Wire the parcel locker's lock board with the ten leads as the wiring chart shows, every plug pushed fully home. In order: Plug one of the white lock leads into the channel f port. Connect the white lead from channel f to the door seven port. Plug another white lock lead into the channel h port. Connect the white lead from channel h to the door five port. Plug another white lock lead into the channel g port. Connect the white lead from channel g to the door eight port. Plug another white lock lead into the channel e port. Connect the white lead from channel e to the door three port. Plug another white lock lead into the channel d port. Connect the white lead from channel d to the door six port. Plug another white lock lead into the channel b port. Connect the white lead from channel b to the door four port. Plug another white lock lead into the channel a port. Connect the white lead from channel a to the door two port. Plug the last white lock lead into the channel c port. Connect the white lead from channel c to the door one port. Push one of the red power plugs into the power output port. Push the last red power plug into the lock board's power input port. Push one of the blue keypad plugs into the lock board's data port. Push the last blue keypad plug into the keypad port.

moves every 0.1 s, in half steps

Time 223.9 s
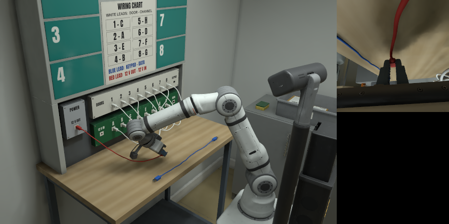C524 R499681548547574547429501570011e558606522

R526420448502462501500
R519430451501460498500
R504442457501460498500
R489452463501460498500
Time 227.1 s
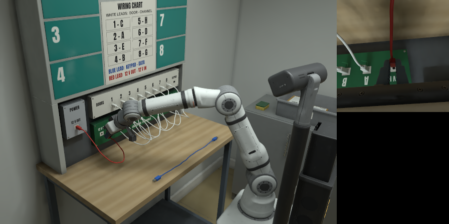C524 R434664554448573544436500423011e557607525

R476496519
R482500515501500503500
R487500513
R485498514
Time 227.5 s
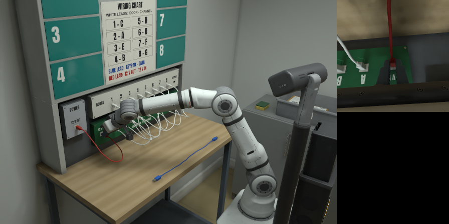C524 R431664556447573544436500423011e553609526

R482498517
R481500519
R482500517
R487500513
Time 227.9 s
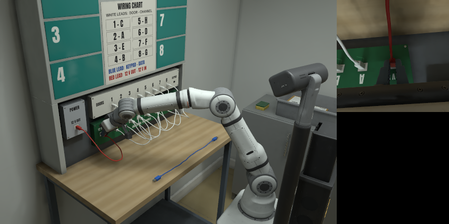C524 R430664557448574543436500423011e551610527

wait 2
R491500508
R495498502503500503514
R497498501
R497500501
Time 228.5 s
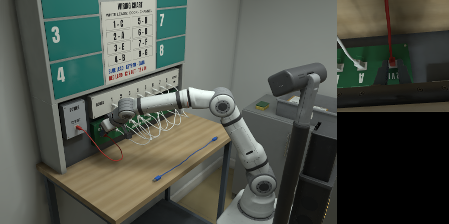C524 R429664557448573544436500423018e552610527

hold
R503496499
R511480491
R521458482
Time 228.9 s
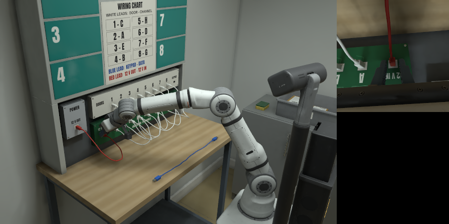C524 R430663557447573544436500423025e553609526

R538438469500504500500
R554426459500506500500
R571428452500512500500
R581436454500518500500
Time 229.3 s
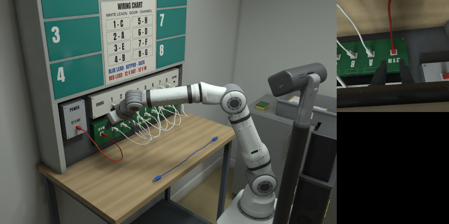C524 R438651551448572546434500425025e563604523

R594454460500524500500
R605466470500528500500
R615482491498532499500
R618494508499536497500
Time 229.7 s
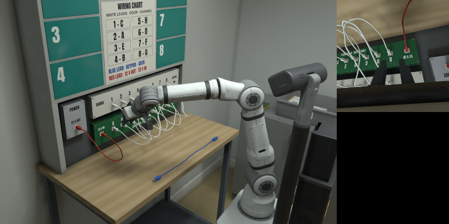C524 R458642544456572554422500437025e577599521

R616506527499538497500
R615514535498538499500
R612522544498540499500
R610528548499542497500
